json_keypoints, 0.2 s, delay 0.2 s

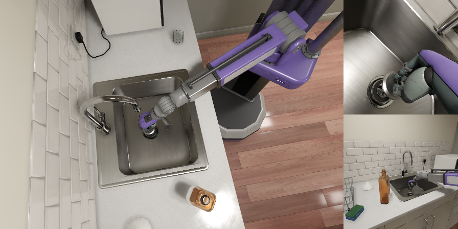R 649 -356 828, 0 0 -100, 76 -65 0, 11, tips 15 34 122, 23 58 122, 7 62 123, -8 29 64, -17 31 56. Camera 835 -99 1911, -27 -17 -95, -50 86 -1
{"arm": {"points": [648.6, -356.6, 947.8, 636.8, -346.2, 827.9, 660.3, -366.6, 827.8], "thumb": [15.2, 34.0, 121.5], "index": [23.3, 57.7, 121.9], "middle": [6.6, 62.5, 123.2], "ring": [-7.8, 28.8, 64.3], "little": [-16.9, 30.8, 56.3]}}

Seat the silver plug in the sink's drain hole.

{"arm": {"points": [647.9, -356.2, 946.7, 640.4, -349.4, 826.7, 655.5, -362.5, 826.7], "thumb": [16.2, 45.0, 118.5], "index": [23.4, 56.7, 121.9], "middle": [5.6, 52.5, 119.2], "ring": [-8.1, 28.5, 63.9], "little": [-16.1, 30.8, 57.3]}}
